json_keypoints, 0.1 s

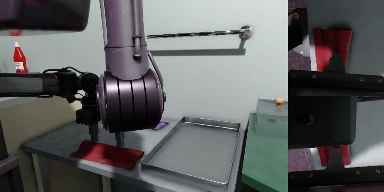R 300 -51 771, 0 0 -100, 100 -3 0, 0. L 301 61 770, 0 0 -100, 100 -3 0, 0. Base. Camera -257 -432 1104, 86 44 -25, 44 -90 -4
{"right": {"points": [299.9, -51.0, 891.4, 289.9, -50.5, 771.4, 309.9, -51.0, 771.4]}, "left": {"points": [301.2, 61.0, 889.9, 310.6, 60.8, 769.8, 290.6, 61.4, 769.9]}, "base": [0.0, 0.0, 0.000]}

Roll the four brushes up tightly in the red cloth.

{"right": {"points": [299.4, -51.3, 886.9, 288.8, -50.7, 766.9, 310.4, -51.3, 766.9]}, "left": {"points": [300.6, 60.8, 885.4, 311.9, 60.6, 765.4, 288.7, 61.3, 765.5]}, "base": [0.1, 0.1, 0.000]}
